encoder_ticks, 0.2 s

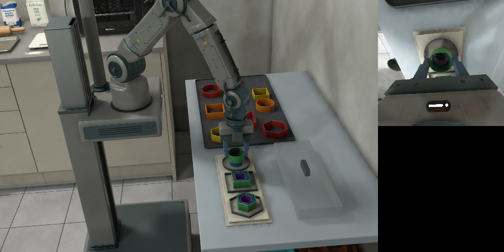R joints 39 39 3 115 -5 27 58, 426 -275 55, -1 0 -100, 100 0 -1, 56. Torso joints 551. Base. Camera 254 -1524 949, 1 85 -52, 100 -5 -6
2495,2489,2084,3351,1989,2354,2706,56,551,0,0,2048

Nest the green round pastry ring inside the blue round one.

2492,2510,2081,3350,1989,2335,2707,52,551,0,0,2048
